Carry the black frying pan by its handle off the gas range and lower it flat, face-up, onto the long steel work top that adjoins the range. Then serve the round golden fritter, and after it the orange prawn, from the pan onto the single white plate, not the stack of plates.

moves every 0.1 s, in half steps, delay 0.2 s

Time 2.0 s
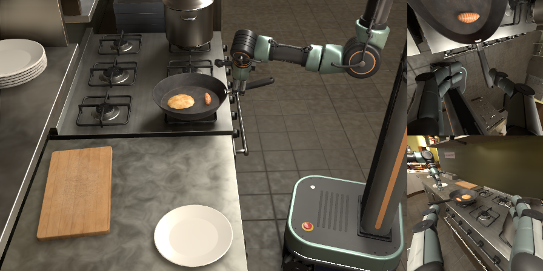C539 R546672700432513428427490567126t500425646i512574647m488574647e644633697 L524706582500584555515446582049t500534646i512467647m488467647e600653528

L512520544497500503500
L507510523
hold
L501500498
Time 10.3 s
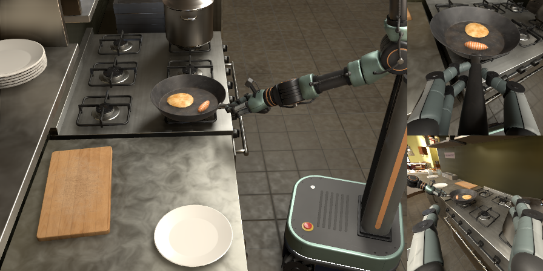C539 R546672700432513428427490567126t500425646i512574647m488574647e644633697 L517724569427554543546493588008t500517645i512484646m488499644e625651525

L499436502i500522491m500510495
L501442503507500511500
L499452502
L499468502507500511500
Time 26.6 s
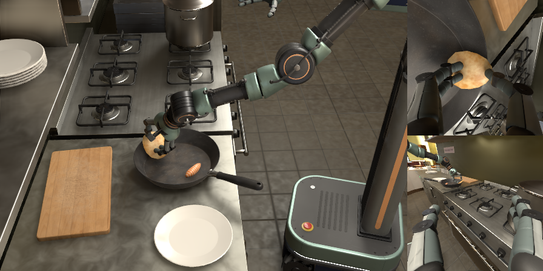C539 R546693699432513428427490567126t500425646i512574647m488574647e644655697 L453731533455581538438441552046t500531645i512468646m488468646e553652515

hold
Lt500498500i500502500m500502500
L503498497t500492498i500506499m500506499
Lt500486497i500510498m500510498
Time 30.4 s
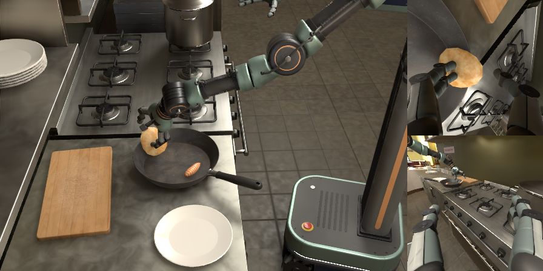C539 R546693699432513428427490567126t500425646i512574647m488574647e644655697 L449726540457581541442441555067t500543646i512458647m488459647e548648519

L506494500t500502500i500498500
L509498499t500505500i500495500m500493500
L511504493t500502500i500498500m500498500
L511510491t500506500i500494500m500495500
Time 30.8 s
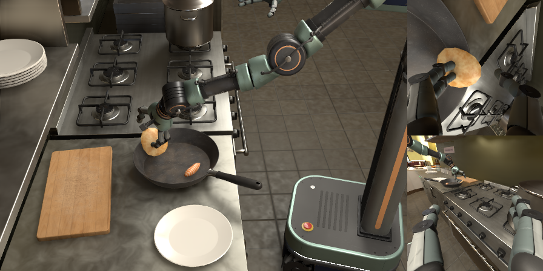C539 R546693699432513428427490567126t500425646i512574647m488574647e644655697 L450726540457581541442441555072t500545646i512456647m488455647e549649519

L511512491t500502500i500498500m500499500
L509510492t500506500i500494500m500494500
L506508496t500501500i500499500m500498500
Lt500502500i500498500m500497500
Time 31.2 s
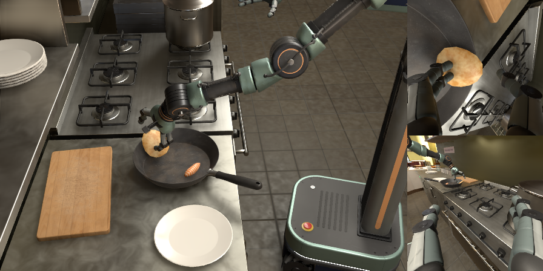C539 R546693699432513428427490567126t500425646i512574647m488574647e644655697 L451728539457581541442441555082t500550646i512451647m488451647e550650518

L502500501t500498500i500501500m500501500
L501500503m500502500
L498498506t500498500
L496498507i500501500
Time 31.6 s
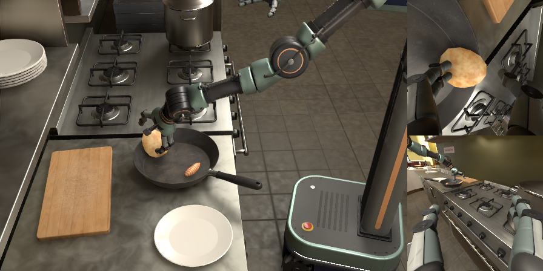C539 R546693699432513428427490567126t500425646i512574647m488574647e644655697 L452729538457581541441441556084t500551646i512450647m488449647e549649518

L496498505t500492500i500506500m500506500
L497498503t500484499i500512500m500512500
L499498502t500475497i500520499m500520499
Lt500477495i500519498m500520498
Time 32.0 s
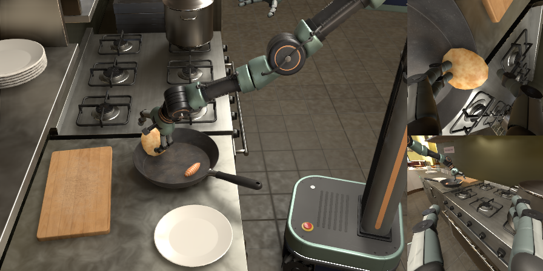C539 R546693699432513428427490567126t500425646i512574647m488574647e644655697 L450729540457581541441441555070t500542646i512456647m488454646e547647520

Lt500512501i500493500m500495500
Lt500518501i500487500m500489500
Lt500519501m500487501
Lt500506500i500495500m500494500
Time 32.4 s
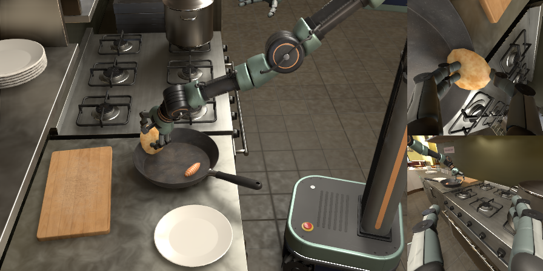C539 R546693699432513428427490567126t500425646i512574647m488574647e644655697 L450729540457581541441441556065t500541646i512459647m488459646e547647520

Lt500499500m500499500
Li500501500m500502500
R503500499
R503506499e496508499 L503496499e505512498
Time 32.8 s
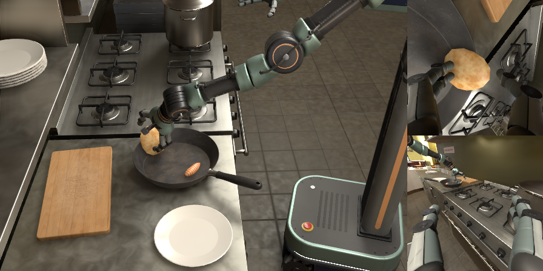C539 R546693699432513428427490567126t500425646i512574647m488574647e644655697 L450729540457581541442441555076t500547646i512454646m488453646e547647520

R501516498e496518499 Le513532492
R501524498e496528499 Le518546489
R501530498e498534499 Le519550487
R503534499e498538499 Le517550489
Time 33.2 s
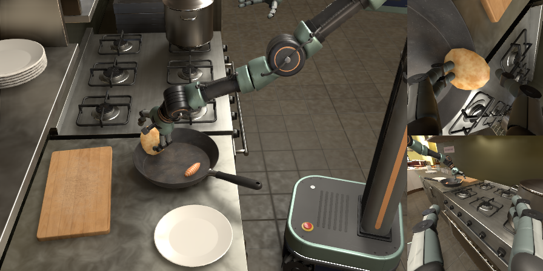C539 R546696699432513428427490567126t500425646i512574647m488574647e644658696 L450729540457581541442441556074t500546646i512455646m488455647e549652519

R503532499e498536499 Le512546489
R502528501e497532501 Le509538492
R502522501e496526501 L503500499e504528495
R503514499e496516499 Lm500501500e501516498
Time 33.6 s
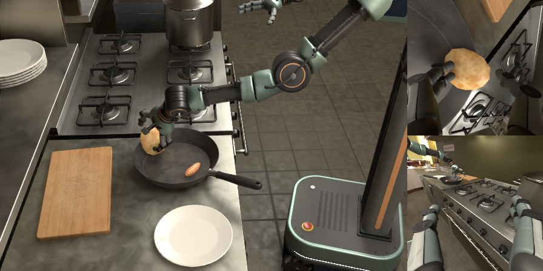C539 R546704699432513428427490567126t500425646i512574647m488574647e644665697 L450729540457581541441441555074t500546646i512455646m488455647e553662516

hold
hold
hold
hold
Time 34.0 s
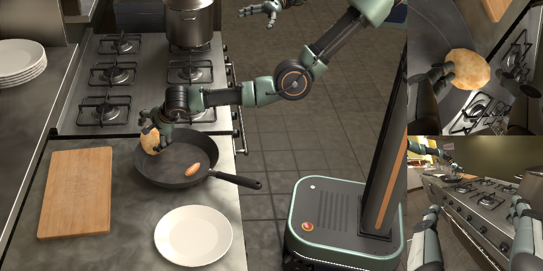C539 R546706699432513428427490567126t500425646i512574647m488574647e644667697 L450729540457581541441441555074t500546646i512455646m488455646e553665515

L499496502496500499500
L498496506495500496500
L495496509494500494500
L494498511494500492500
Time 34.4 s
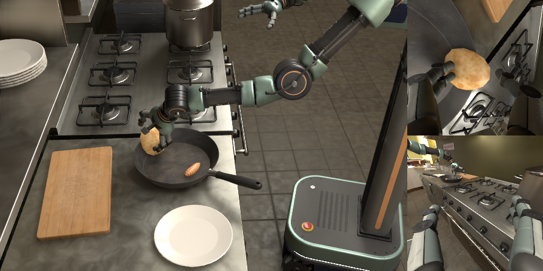C539 R546706699432513428427490567126t500425646i512574647m488574647e644667697 L450729540458582539441443557074t500546646i512455646m488455646e552664516

L494498511494500494500
L497498508493500496500t500497500i500502500m500503500
Li500503500
L504500499t500494500i500505500m500505500
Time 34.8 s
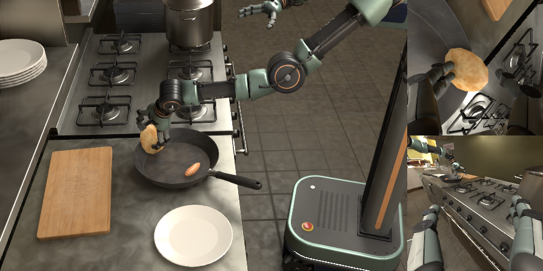C539 R546706699432513428427490567126t500425646i512574647m488574647e644667697 L449729542462586536438448559073t500546646i512455646m488455646e548661520

L505500498t500496500
L505500498t500495500i500505500m500507500
L505500498t500495500i500505500m500507500
L506500496i500506500m500507500
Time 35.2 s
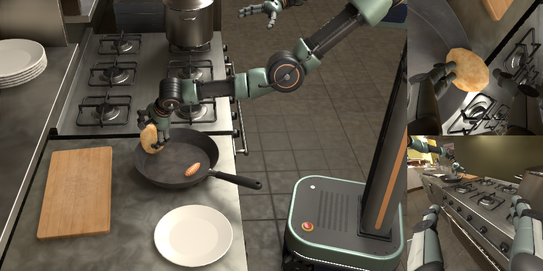C539 R546706699432513428427490567126t500425646i512574647m488574647e644667697 L449729542463586535438449560063t500539646i512460646m488459646e549661520

L504500495t500495499i500506500m500507500
L504500495502500501500t500495499i500505499m500507499
Lt500495499i500505499m500507499
L505500498t500496500i500505500m500506500
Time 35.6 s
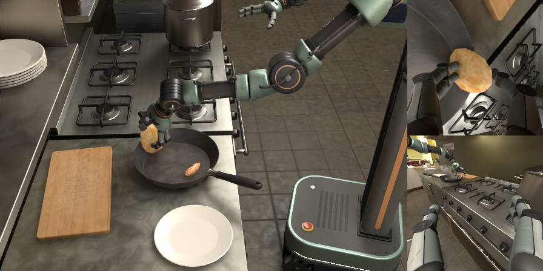C539 R546706699432513428427490567126t500425646i512574647m488574647e644667697 L450730541463586536438448559051t500534645i512466646m488464646e549662519

L505498498t500496500i500504500m500506500
L506498496t500497500i500504500m500506500
L506498494501500503500t500497500i500504500m500506500
L509498492503500503500t500497500i500504500
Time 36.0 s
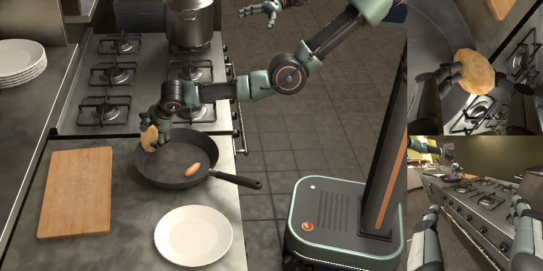C539 R546706699432513428427490567126t500425646i512574647m488574647e644667697 L450730541462585536438448559042t500529645i512471646m488469646e550662518

L509496492505500504500t500496499i500504500m500505499
L509494492505500504500t500495499i500505500m500506499
L509496492505500504500t500494499i500505499m500506499
L508496494504500506500t500494499i500505499m500506499
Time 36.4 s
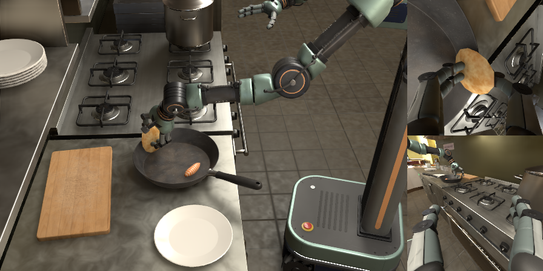C539 R546706699432513428427490567126t500425646i512574647m488574647e644667697 L452730539460584538440445558034t500526644i512475646m488474646e553665516

L508496494504500506500t500494499i500505499m500506499
L509496492504500506500t500498500i500504500m500504500
L507496492506500506500i500504500m500504500
L509496492506500506500t500499501i500504500m500504500
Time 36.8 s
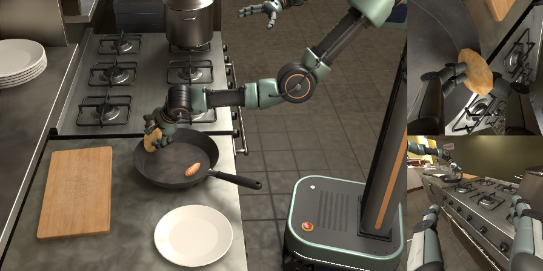C539 R546706699432513428427490567126t500425646i512574647m488574647e644667697 L453729538457581540441441556025t500520643i512479645m488478646e556667513

L509494492t500497500
L510494491i500504499m500504499
L510494489t500496499i500504499m500504499
L512496489499500497500t500496499m500504499
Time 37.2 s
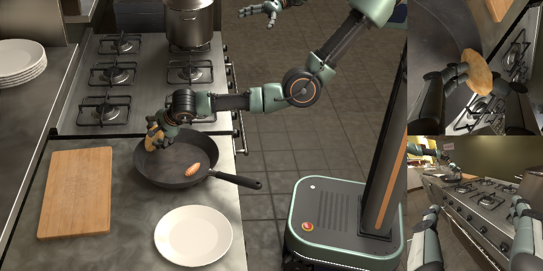C539 R546706699432513428427490567126t500425646i512574647m488574647e644667697 L454728537455579542443438555019t500518644i512482645m488481646e559668511

L514496490496500494500i500503500
L512494489491502490500t500497500m500503500
L515496488481500481500i500502500
L513494487475500475500t500500502i500502501m500502501
